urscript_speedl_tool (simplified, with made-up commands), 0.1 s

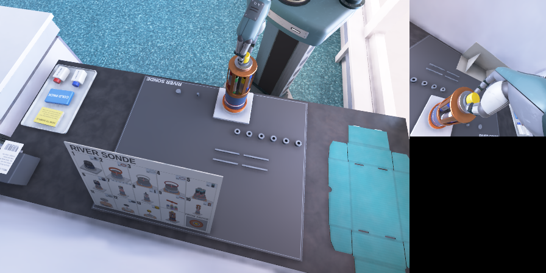R 107 431 418, 0 100 0, -56 0 -83, 17, tips 16 24 125, 15 68 126, 6 45 70. Base. Camera 732, -2 93 36, 100 2 0

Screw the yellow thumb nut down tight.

speedl(in_tool([0.000, 0.000, 0.000, 0.00, 0.00, 0.00]), a=5)
rq_move(217)
set_thumb([-0.062, 0.030, 0.002])
set_index([0.060, -0.038, 0.000])
set_middle([0.000, 0.000, 0.000])
set_base([0.000, 0.000, 0.00])
